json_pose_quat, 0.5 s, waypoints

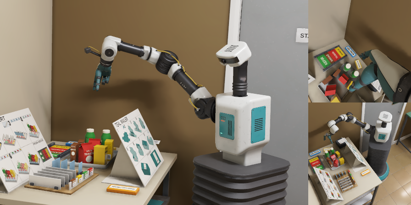R 373 -638 1222, 22 4 -97, -43 -89 -13, 96, tips 15 -12 123, 23 106 124, 6 106 125, -10 40 66, -21 39 60. Base. Camera 1434 1218 1470, -60 -78 -14, -80 60 5
{"arm": {"position": [0.373, -0.638, 1.222], "rotation": [0.043, -0.968, 0.226, -0.104], "gripper": 0.096, "thumb": [0.015, -0.012, 0.123], "index": [0.023, 0.106, 0.124], "middle": [0.006, 0.106, 0.125], "ring": [-0.010, 0.040, 0.066], "little": [-0.021, 0.039, 0.060]}, "base": [0.000, 0.000, 0.000]}

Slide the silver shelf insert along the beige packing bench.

{"arm": {"ring": [-0.010, 0.041, 0.066], "little": [-0.021, 0.038, 0.060]}, "base": [-0.009, -0.045, 0.085]}
